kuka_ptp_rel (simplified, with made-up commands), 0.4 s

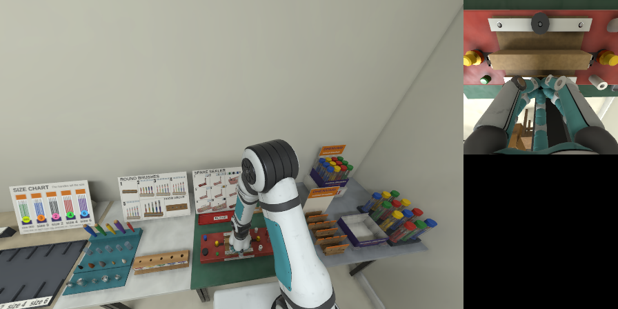R joints -17 33 138 -1 9 162, 374 97 92, 0 0 -100, -81 -59 0, 10, tips 0 -13 147, 12 -4 147, 8 10 147, -7 11 147, -12 -4 147. Torso joints 755. Base. Camera 28 178 956, 80 -9 -59, -11 -99 0

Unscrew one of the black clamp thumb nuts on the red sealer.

PTP_REL {A1 -0.18, A2 1.57, A3 -0.39, A4 -0.91, A5 -1.41, A6 -24.13}
GRIP(8.0)
